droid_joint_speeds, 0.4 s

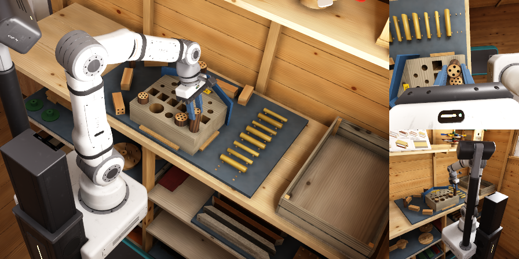R joints 11 -8 126 -17 60 86, 381 -120 1058, 1 -26 -97, -100 -1 -1, 32. Torso joints 441. Base. Camera -523 -658 2049, 60 36 -71, 58 -81 9

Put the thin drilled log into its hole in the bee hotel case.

[0.00, 0.16, 0.23, -0.08, -0.37, 0.14, 1.00, 0.000, 0.000, 0.000, 0.000]
